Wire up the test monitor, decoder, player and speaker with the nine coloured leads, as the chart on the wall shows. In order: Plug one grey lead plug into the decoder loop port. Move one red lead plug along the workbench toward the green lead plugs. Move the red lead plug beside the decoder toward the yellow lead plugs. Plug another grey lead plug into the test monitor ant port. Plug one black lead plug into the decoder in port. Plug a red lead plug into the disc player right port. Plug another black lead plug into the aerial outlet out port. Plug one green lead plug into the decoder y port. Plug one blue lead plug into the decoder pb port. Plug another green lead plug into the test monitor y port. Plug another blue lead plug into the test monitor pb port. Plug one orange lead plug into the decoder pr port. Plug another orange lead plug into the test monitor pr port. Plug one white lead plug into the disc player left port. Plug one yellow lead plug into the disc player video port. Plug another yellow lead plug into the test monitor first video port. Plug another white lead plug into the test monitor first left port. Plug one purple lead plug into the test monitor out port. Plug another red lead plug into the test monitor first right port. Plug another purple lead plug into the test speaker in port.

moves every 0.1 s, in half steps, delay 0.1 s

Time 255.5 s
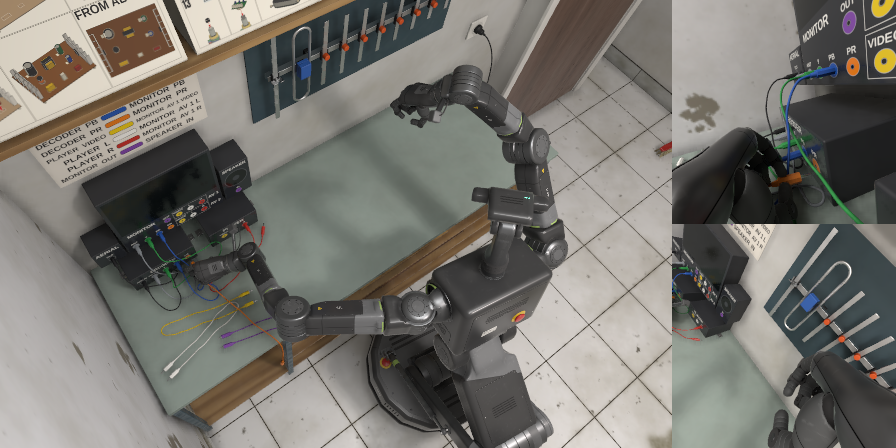C564 R567769462500600500417500556008t518531606i518564608m507543574r490540566l478539560e647771446 L410894403441578520574543552001t517466607i519444608m507456564r490457556l478458551e494835345

hold
hold
hold
hold
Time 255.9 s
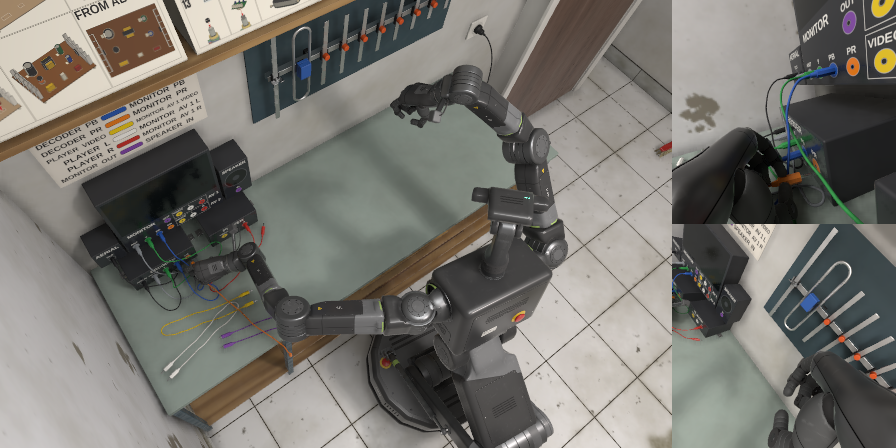C564 R567769462500600500417500556008t518531606i518564608m507543574r490540566l478539560e647771446 L410894403441578520574543552001t517466607i519444608m507456564r490457556l478458551e494835345

hold
hold
hold
hold
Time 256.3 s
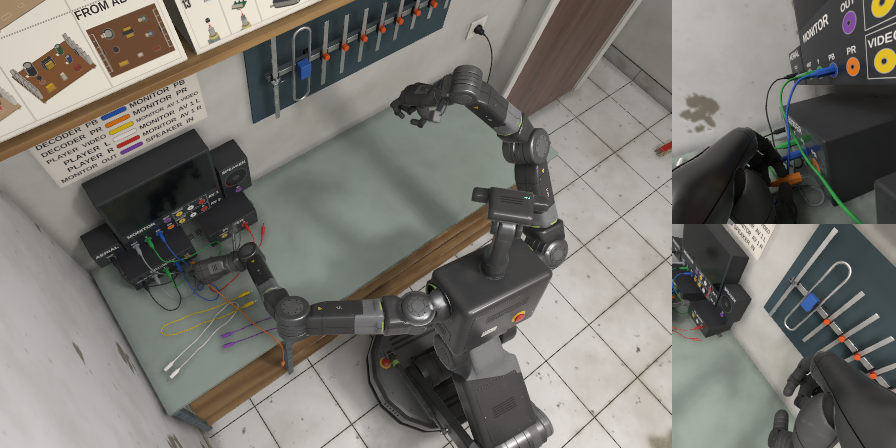C564 R567769462500600500417500556008t518531606i518564608m507543574r490540566l478539560e647771446 L410894403441578520574543552001t517466607i519444608m507456564r490457556l478458551e494835345

hold
hold
hold
hold
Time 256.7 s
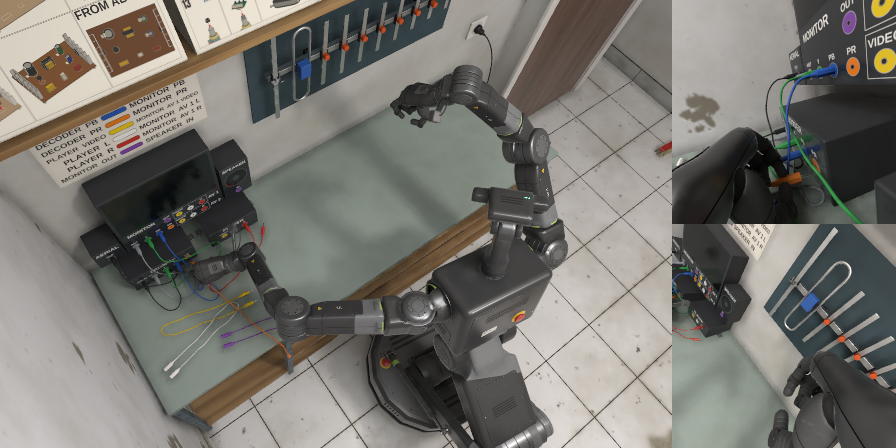C564 R567769462500600500417500556008t518531606i518564608m507543574r490540566l478539560e647771446 L410894403441578520574543552001t517466607i519444608m507456564r490457556l478458551e494835345

hold
hold
hold
hold
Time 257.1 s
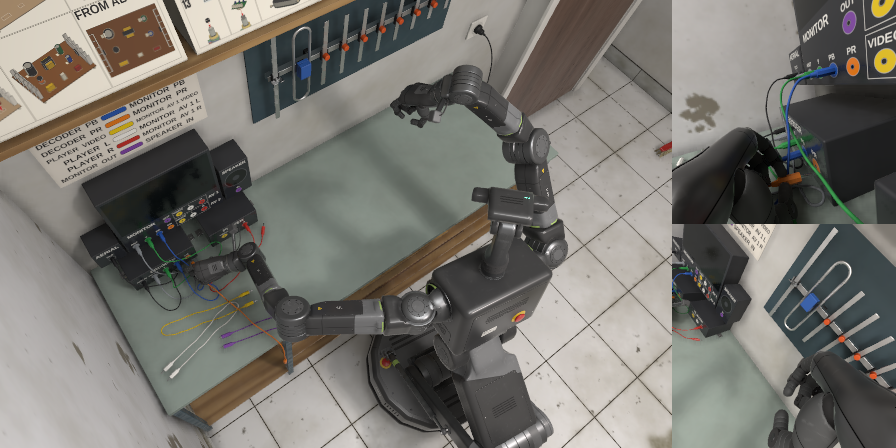C564 R567769462500600500417500556008t518531606i518564608m507543574r490540566l478539560e647771446 L410894403441578520574543552001t517466607i519444608m507456564r490457556l478458551e494835345

hold
hold
hold
hold
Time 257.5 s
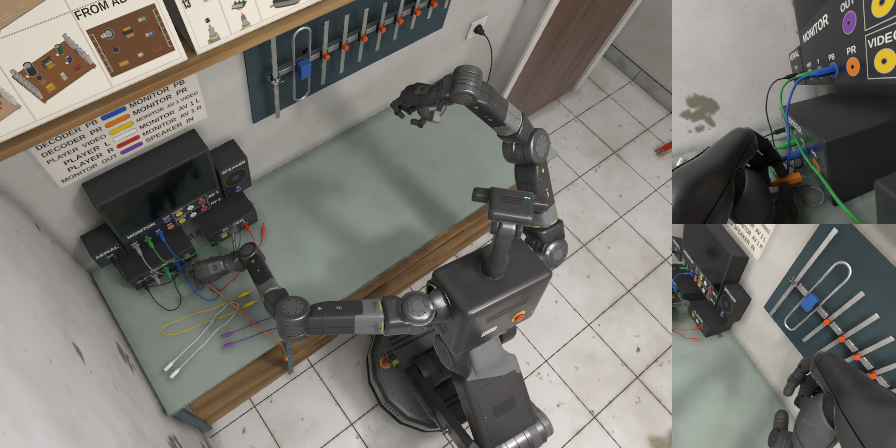C564 R567769462500600500417500556008t518531606i518564608m507543574r490540566l478539560e647771446 L410894403441578520574543552001t517466607i519444608m507456564r490457556l478458551e494835345

hold
hold
hold
hold
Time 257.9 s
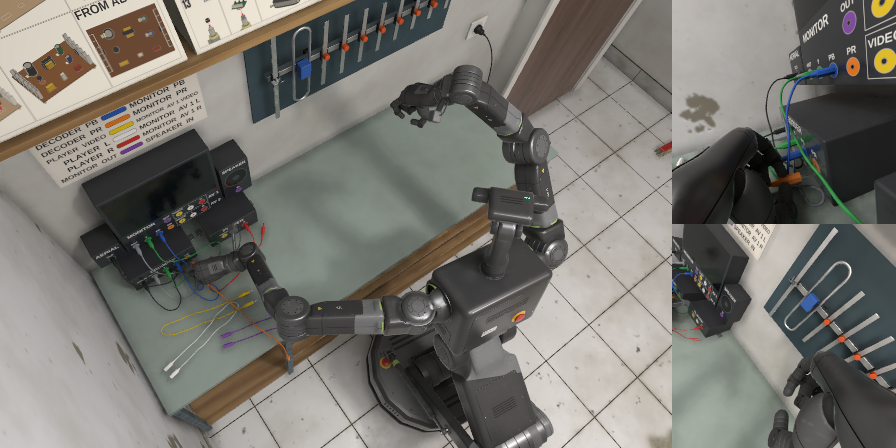C564 R567769462500600500417500556008t518531606i518564608m507543574r490540566l478539560e647771446 L410894403441578520574543552001t517466607i519444608m507456564r490457556l478458551e494835345

hold
hold
hold
hold
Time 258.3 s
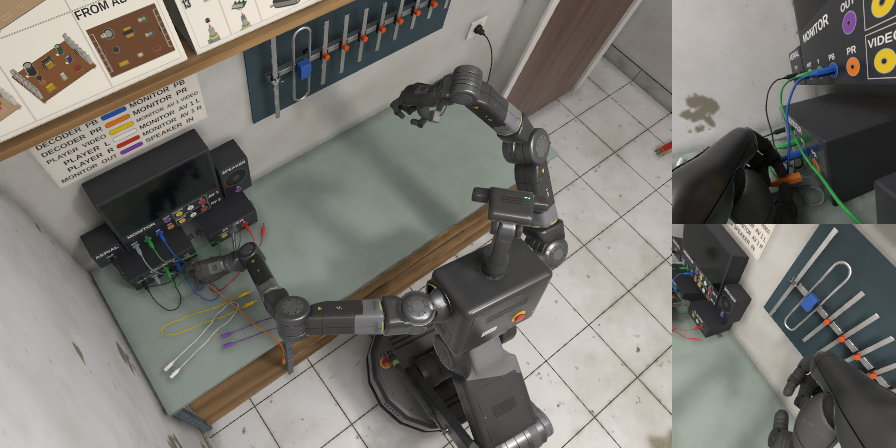C564 R567769462500600500417500556008t518531606i518564608m507543574r490540566l478539560e647771446 L410894403441578520574543552001t517466607i519444608m507456564r490457556l478458551e494835345

hold
hold
hold
hold
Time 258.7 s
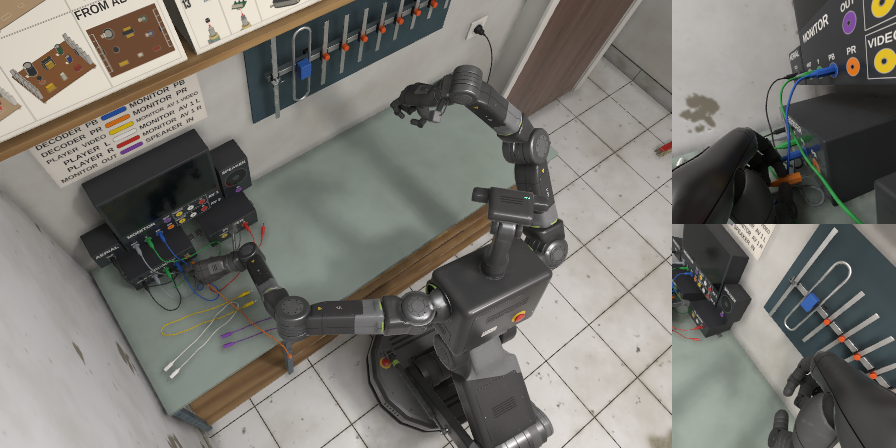C564 R567769462500600500417500556008t518531606i518564608m507543574r490540566l478539560e647771446 L410894403441578520574543552001t517466607i519444608m507456564r490457556l478458551e494835345

hold
hold
hold
hold
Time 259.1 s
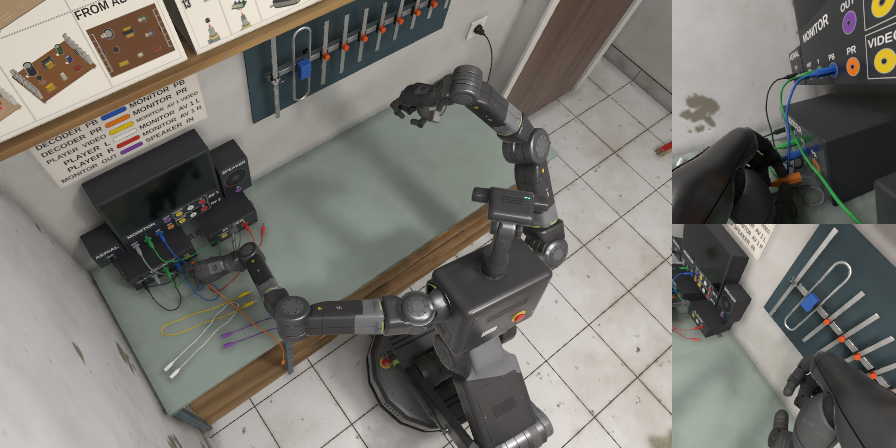C564 R567769462500600500417500556008t518531606i518564608m507543574r490540566l478539560e647771446 L410894403441578520574543552001t517466607i519444608m507456564r490457556l478458551e494835345

hold
hold
hold
hold
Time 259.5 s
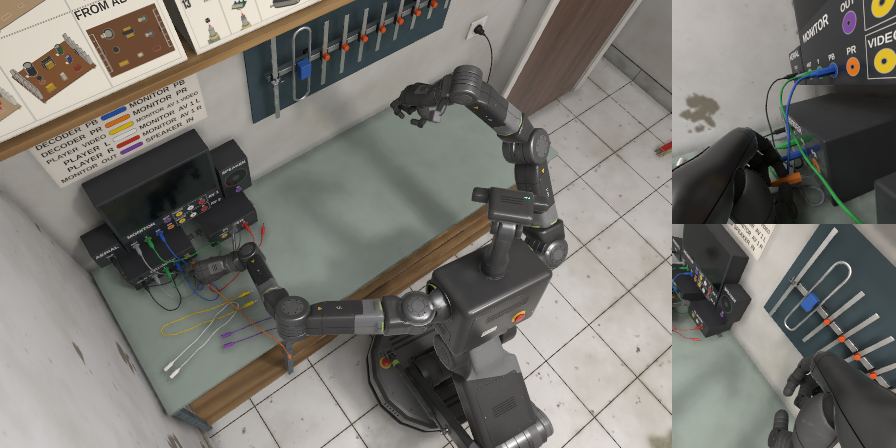C564 R567769462500600500417500556008t518531606i518564608m507543574r490540566l478539560e647771446 L410894403441578520574543552001t517466607i519444608m507456564r490457556l478458551e494835345

hold
hold
hold
hold
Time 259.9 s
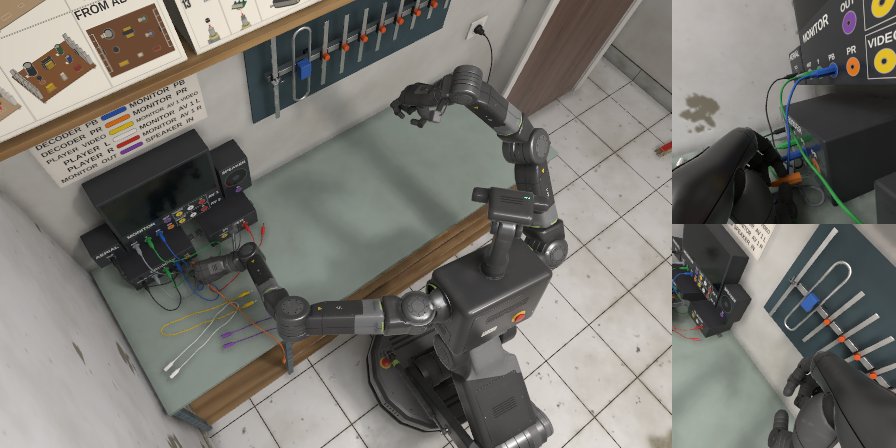C564 R567769462500600500417500556008t518531606i518564608m507543574r490540566l478539560e647771446 L410894403441578520574543552001t517466607i519444608m507456564r490457556l478458551e494835345

hold
hold
hold
hold
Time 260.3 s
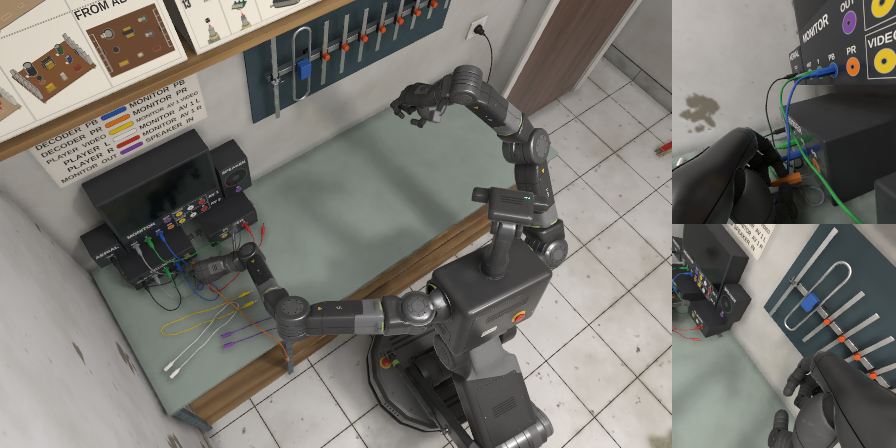C564 R567769462500600500417500556008t518531606i518564608m507543574r490540566l478539560e647771446 L410894403441578520574543552001t517466607i519444608m507456564r490457556l478458551e494835345

hold
hold
hold
hold
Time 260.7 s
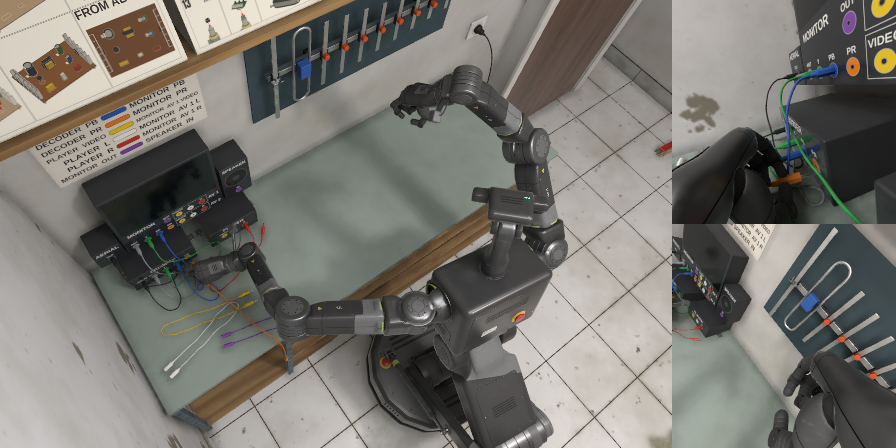C564 R567769462500600500417500556008t518531606i518564608m507543574r490540566l478539560e647771446 L410894403441578520574543552001t517466607i519444608m507456564r490457556l478458551e494835345

hold
hold
hold
hold
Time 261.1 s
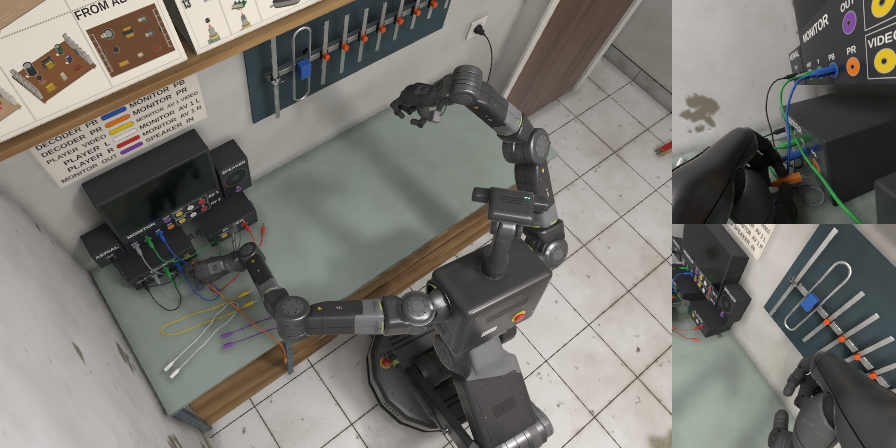C564 R567769462500600500417500556008t518531606i518564608m507543574r490540566l478539560e647771446 L410894403441578520574543552001t517466607i519444608m507456564r490457556l478458551e494835345

hold
hold
hold
hold
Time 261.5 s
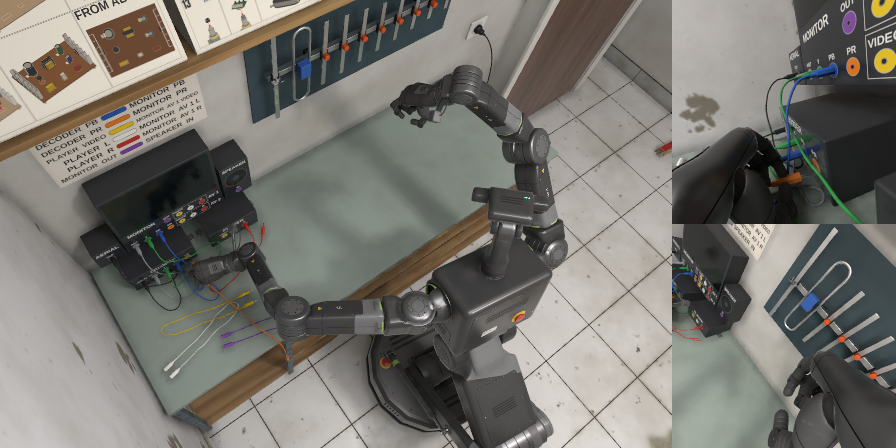C564 R567769462500600500417500556008t518531606i518564608m507543574r490540566l478539560e647771446 L410894403441578520574543552001t517466607i519444608m507456564r490457556l478458551e494835345

hold
hold
hold
hold
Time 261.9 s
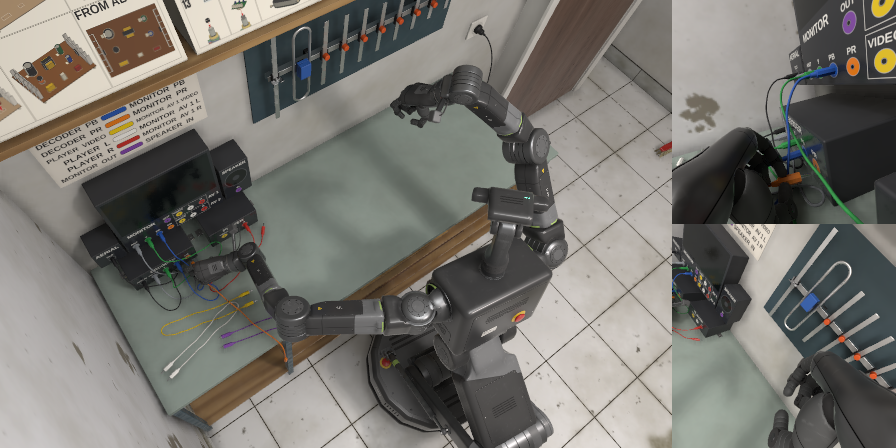C564 R567769462500600500417500556008t518531606i518564608m507543574r490540566l478539560e647771446 L410894403441578520574543552001t517466607i519444608m507456564r490457556l478458551e494835345

hold
hold
hold
hold
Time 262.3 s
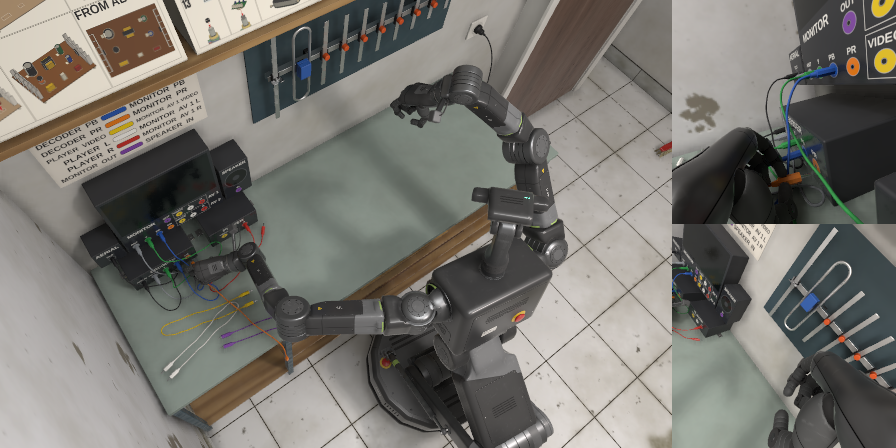C564 R567769462500600500417500556008t518531606i518564608m507543574r490540566l478539560e647771446 L410894403441578520574543552001t517466607i519444608m507456564r490457556l478458551e494835345

hold
hold
hold
hold
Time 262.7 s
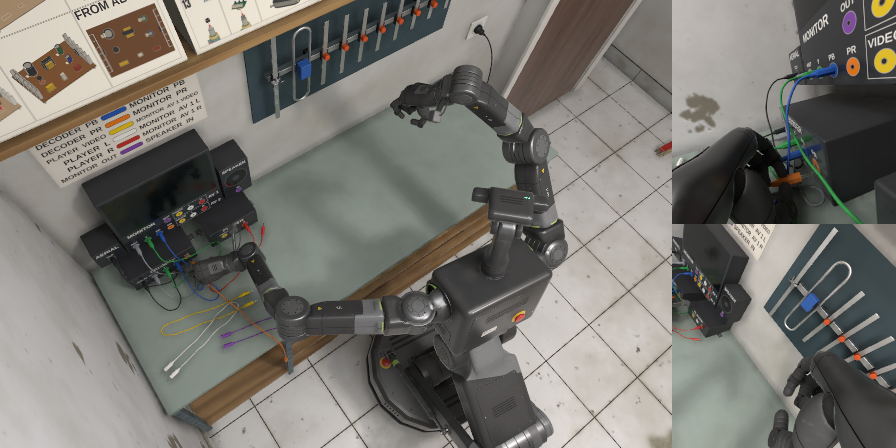C564 R567769462500600500417500556008t518531606i518564608m507543574r490540566l478539560e647771446 L410894403441578520574543552001t517466607i519444608m507456564r490457556l478458551e494835345

L502496500
L498494504502494502500
L496494506504488502500
L497494508506486504500
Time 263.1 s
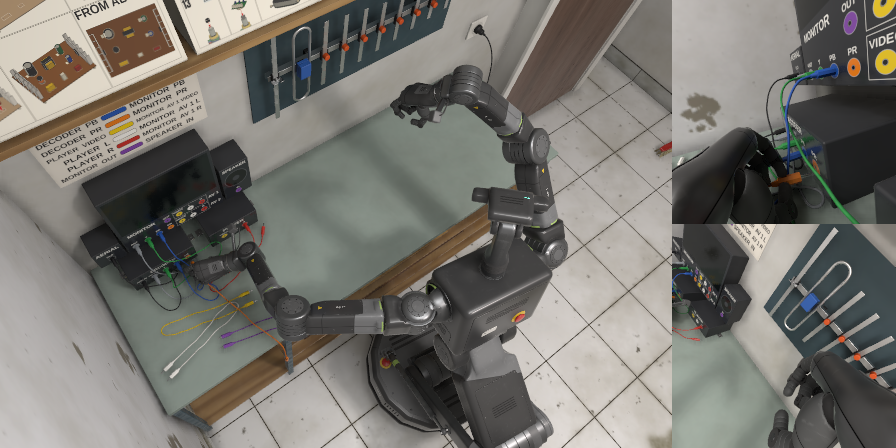C564 R567769462500600500417500556008t518531606i518564608m507543574r490540566l478539560e647771446 L409894404440578519572542555001t517466607i519444608m507456564r490457556l478458551e494835347

L496494506506488504500
L496494506504492502500
L496494506
L496496506
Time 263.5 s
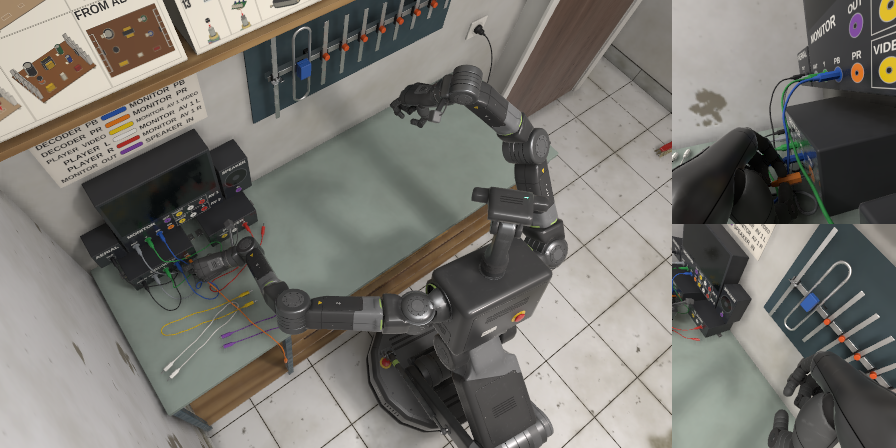C564 R566769462500600500417500556008t518531606i518564608m507543574r490540566l478539560e647771446 L408893405438577518568541560001t517466607i519444608m507456564r490457556l478458551e494836350

L496496506
hold
hold
Lt501493497i501506497
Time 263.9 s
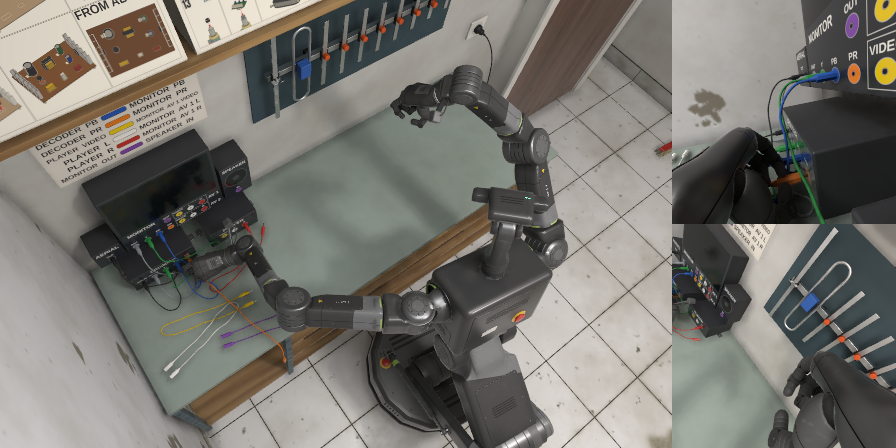C564 R567769462500600500417500556008t518531606i518564608m507543574r490540566l478539560e647771446 L407893406438577517568541560001t517466607i519444608m507456564r490457556l478458551e494836352

Li501507496m500499499
Lt502491496i502508496
Li502509495
Lt502490495i502510494
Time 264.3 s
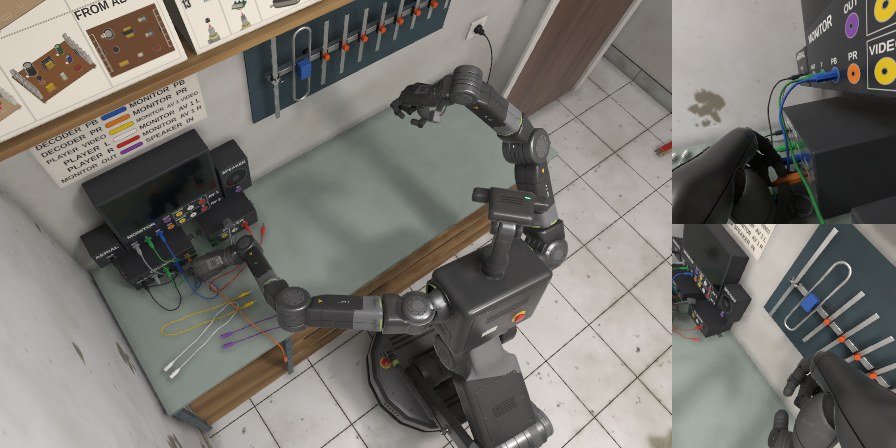C564 R567769462500600500417500556008t518531606i518564608m507543574r490540566l478539560e647771446 L407893406438577517568542560001t517465606i520444608m507455563r490457556l478458551e494836352

hold
hold
hold
hold
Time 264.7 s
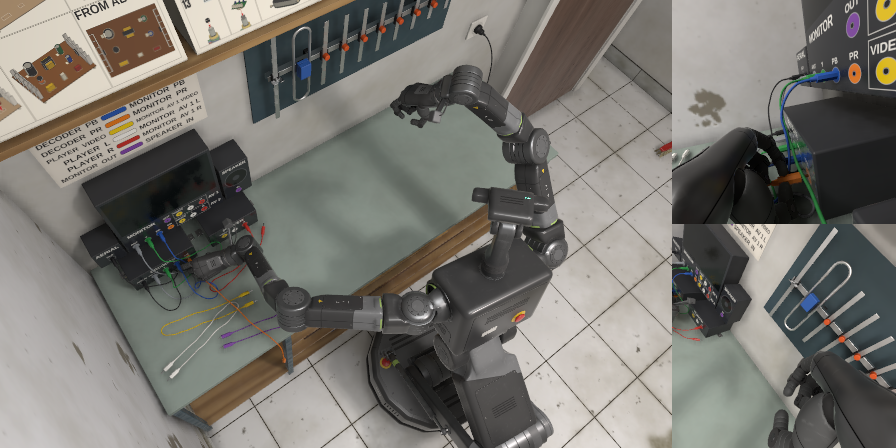C564 R566769462500600500417500556008t518531606i518564608m507543574r490540566l478539560e647771446 L407893405438577517568542560001t517465606i521444608m507455563r490457556l478458551e494836352

hold
L500496506t502487494i500512493
L497496512t503481489i502518488m500501501r500501500
L497496518t503478486i502520485
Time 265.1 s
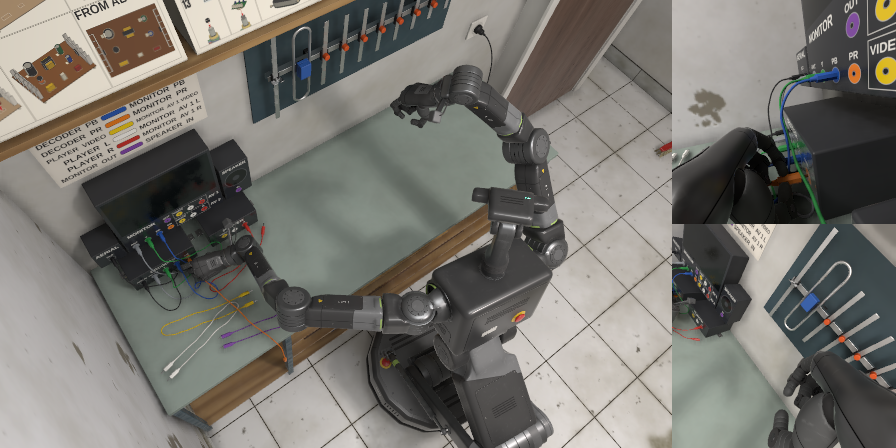C564 R567769462500600500417500556008t518531606i518564608m507543574r490540566l478539560e647771446 L407893406438577517568542560001t517465606i520444608m507455563r490457556l478458551e494836352

L496496522i504520485
L496494522m500500499r499499500
L496494526
L496494526
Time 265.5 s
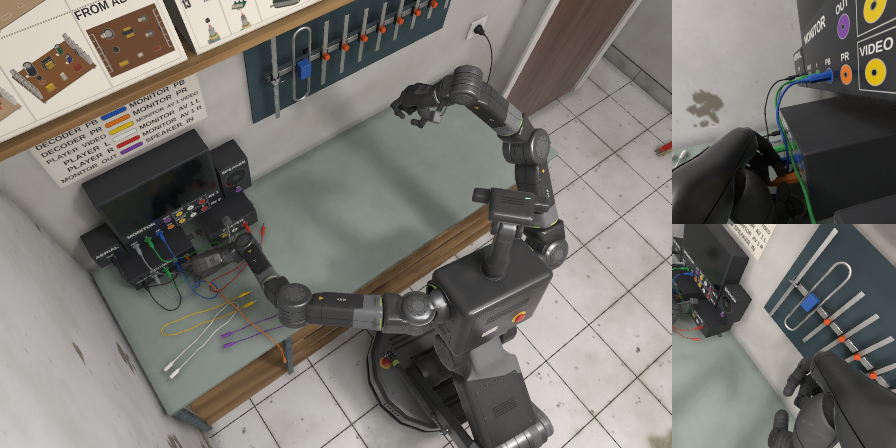C564 R567768461500600500417500556008t518531606i518564608m507543574r490540566l478539560e646771446 L406893408438577517568542560000t515464606i518444608m507455563r490457556l478458551e495837355

L498496526
hold
L502494522
hold
hold
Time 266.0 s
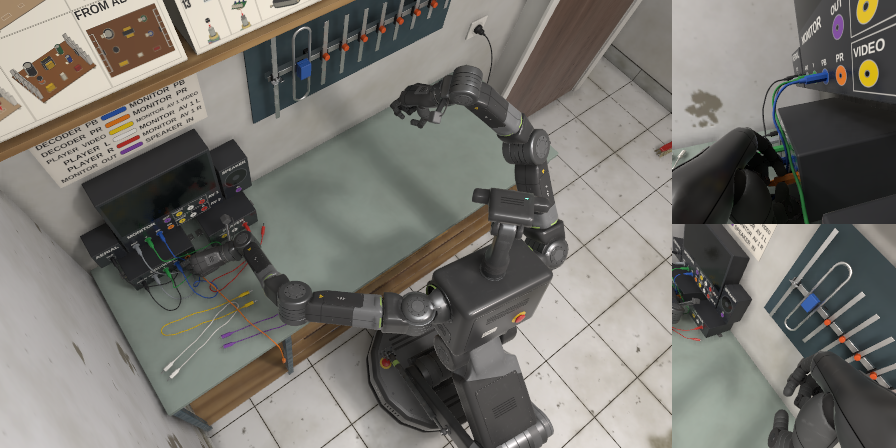C564 R566768461500600500417500556008t518531606i518564608m507543574r490540566l478539560e646771446 L405893409438577516567542561000t514464605i518443609m507455562r489457556l478458551e495838357

hold
L502494524
L502494526
L502494528
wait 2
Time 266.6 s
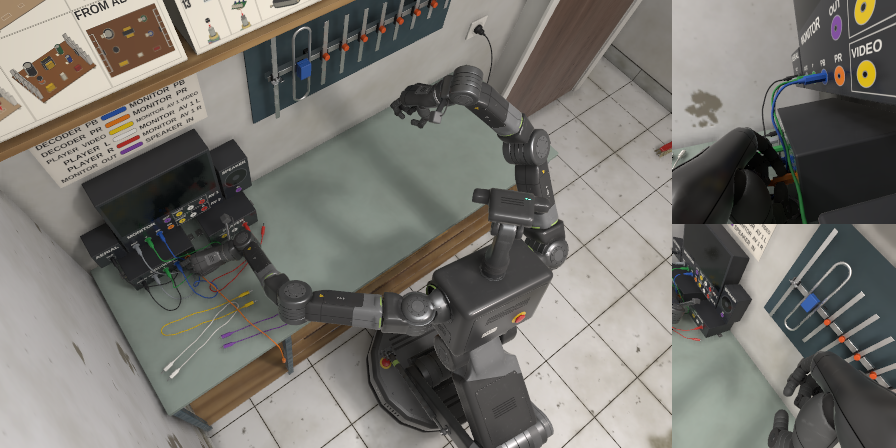C564 R567768461500600500417500556008t518531606i518564608m507543574r490540566l478539560e646771446 L405893409438577516567542561000t512463605i518443609m507455562r489457556l478458551e495838358

hold
L502494528
L502494532
hold
L502494532500504500500
hold
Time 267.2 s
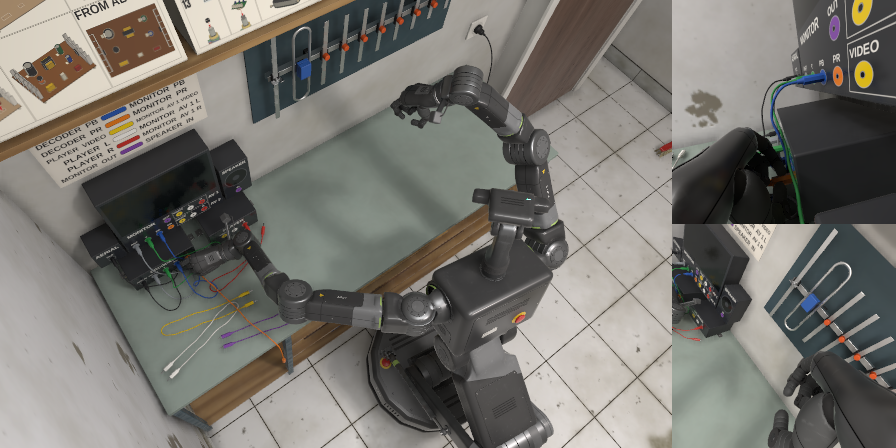C564 R567768461500600500417500556008t518531606i518564608m507543574r490540566l478539560e647771446 L405893410438577516567542561000t512463605i518443609m507455562r489457556l478458551e495838359

hold
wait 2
L503496514500502500500
L502496502500500500500e500494502
L504496498
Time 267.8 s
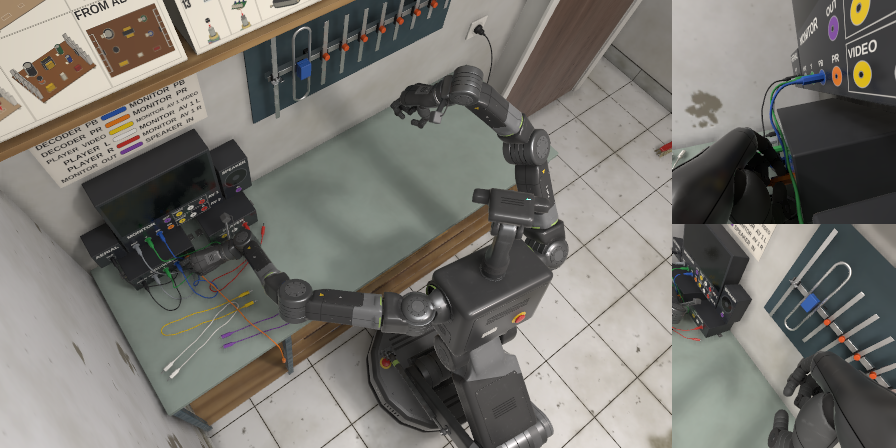C564 R567768461500600500417500556008t518531606i518564608m507543574r490540566l478539560e647771446 L405893410437576516567542561000t512463605i518443609m507455562r489457556l478458551e495838359

Lt508481489
Lt507487493i504515489m500500503r500501501l500501501
Lt506498500i501502496m500501506r500501504l501501503
R504498498 Lt504507502i499493498m500503509r501504507l501502507
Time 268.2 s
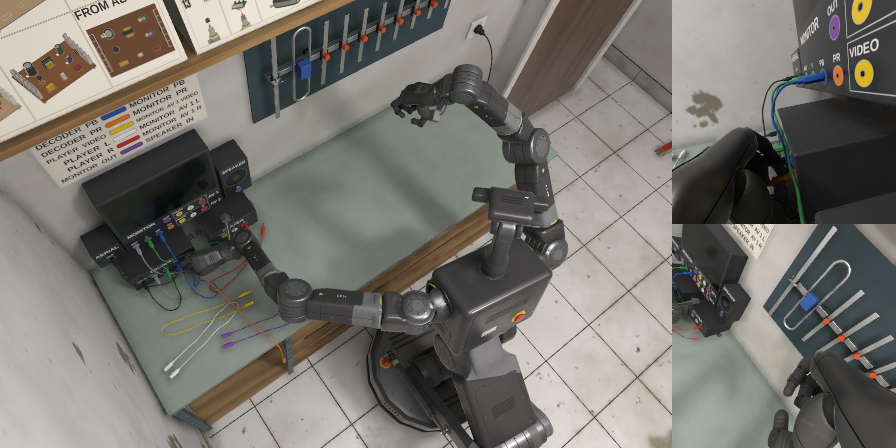C564 R567769462500600500417500556008t518531606i518564608m507543574r490540566l478539560e647771446 L405894409437577515567542561000t513463605i518443609m507455563r490457556l478458551e495837358

Lt504509503i499491500m499501508r500502508l501501504
Lt502510503i499491500r500501505
Lt501504500i500496501r500500502l500500502
Lm500499502r500500501
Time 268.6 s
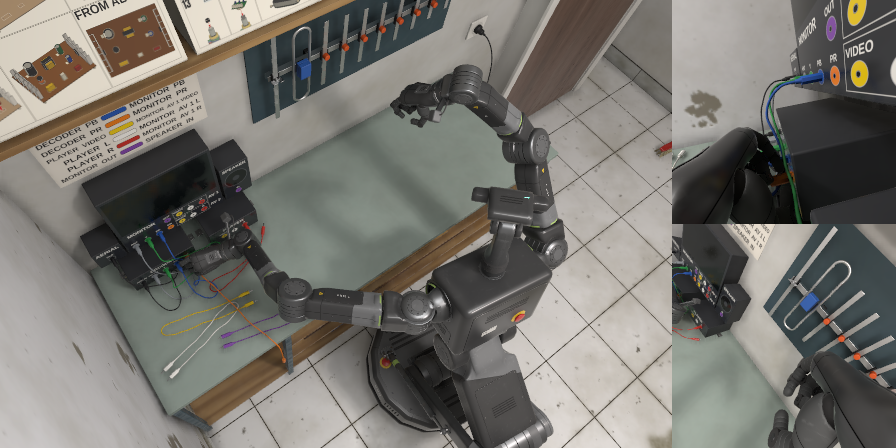C564 R567769462500600500417500556008t518531606i518564608m507543574r490540566l478539560e647771446 L405894410438577516567542561011t518471608i517434608m506457573r490460565l479460557e495837359

Li500501500r500500501
hold
Ll500501501
Lt499499500
hold
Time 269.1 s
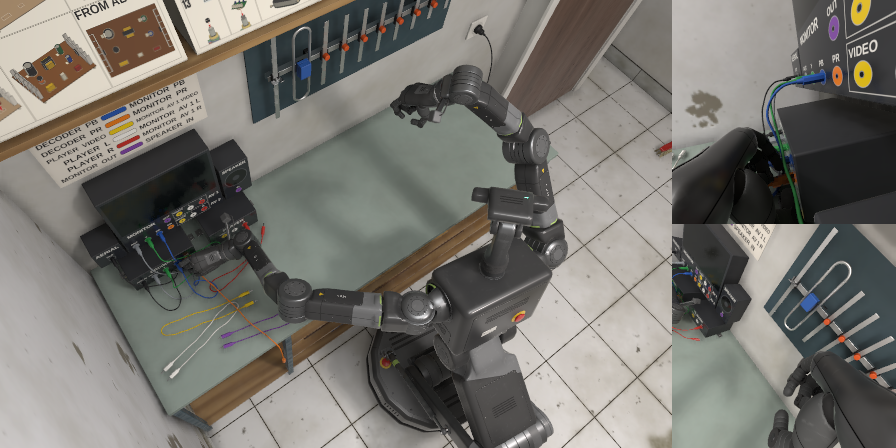C564 R567769462500600500417500556008t518531606i518564608m507543574r490540566l478539560e647771446 L405893410438577515567542561012t518472607i518434608m506456574r490460566l478461559e495837358

hold
hold
hold
L504494498l501500500
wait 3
L510482499
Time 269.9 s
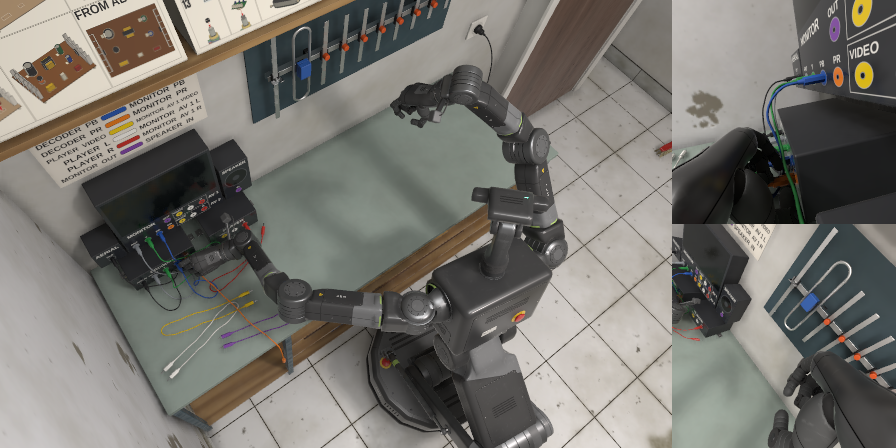C564 R567769462500600500417500556008t518531606i518564608m507543574r490540566l478539560e647771446 L405893409438577516567542561011t517471607i518434608m506456574r490460566l479461559e495837358

L520466497
L533452482
L545450463t500498500i500503500
L558440438500502500500t500497499i500503499m500500499
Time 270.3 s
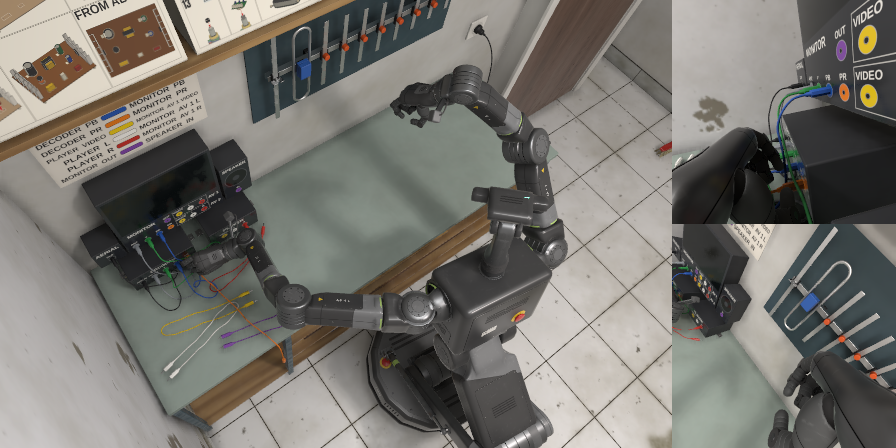C564 R567769462500600500417500556008t518531606i518564608m507543574r490540566l478539560e647771446 L411886406438577515567542561011t517471607i518434608m506456574r490460566l479461559e494833349

L565424423502506498500t500499500i500502500m500500499
L560402419502510498500t501497499i501503499
L551386426502516496500t501494497i501507497m500500497r500500497l500500498
L539376437504524494500t500500499i500501500m500500501r500499500l500500501
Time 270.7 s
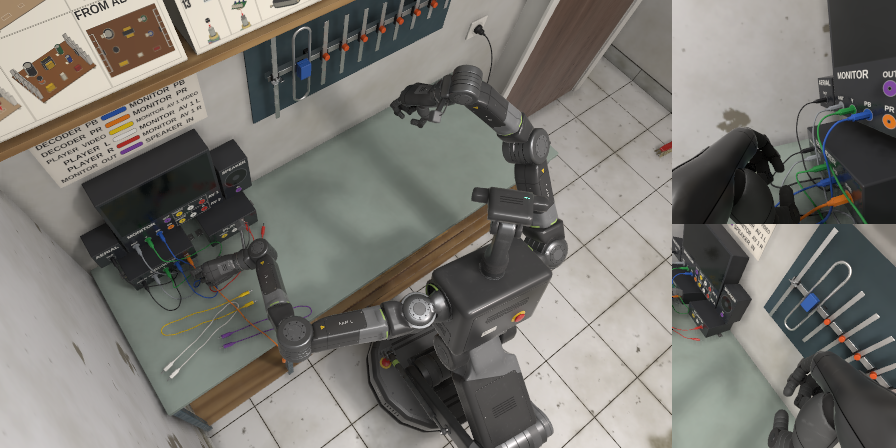C564 R567769462500600500417500556008t518531606i518564608m507543574r490540566l478539560e647771446 L421872394439577519570541558006t518468606i518437607m506457573r490460566l479461559e496831330

L530380442503534492500t499503501i499498501r500500501l500500501
L520398448505548488500
L511420453505560486500t500502501e552534412
L509444459505568484500e549536432
